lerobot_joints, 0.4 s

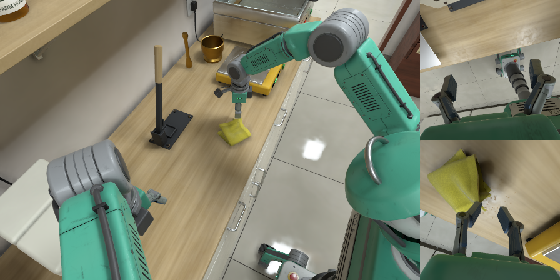R joints 134 9 -10 87 2 -46 -39, 561 -414 70, 1 0 -100, 42 -91 0, 33. L joints 153 16 39 83 -29 -84 35, 496 188 348, 0 0 -100, 0 -100 0, 116. Torso joints 239. Base. Camera 291 241 828, 32 -50 -80, -87 -48 -4
{"right_j1.pos": 134.4, "right_j2.pos": 8.8, "right_j3.pos": -9.8, "right_j4.pos": 87.4, "right_j5.pos": 1.6, "right_j6.pos": -45.7, "right_j7.pos": -39.3, "right_grip.pos": 28, "left_j1.pos": 152.7, "left_j2.pos": 15.9, "left_j3.pos": 38.9, "left_j4.pos": 83.3, "left_j5.pos": -28.8, "left_j6.pos": -84.0, "left_j7.pos": 34.9, "left_grip.pos": 100, "t1.pos": 238.9, "forward.pos": 0.0, "left.pos": 0.0, "turn_left.pos": 0.0}

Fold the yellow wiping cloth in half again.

{"right_j1.pos": 137.0, "right_j2.pos": 13.9, "right_j3.pos": -4.7, "right_j4.pos": 91.6, "right_j5.pos": -9.4, "right_j6.pos": -44.0, "right_j7.pos": -60.8, "right_grip.pos": 26, "left_j1.pos": 152.7, "left_j2.pos": 15.9, "left_j3.pos": 38.9, "left_j4.pos": 83.2, "left_j5.pos": -28.8, "left_j6.pos": -84.0, "left_j7.pos": 34.8, "left_grip.pos": 100, "t1.pos": 238.8, "forward.pos": 0.0, "left.pos": -0.1, "turn_left.pos": 0.0}
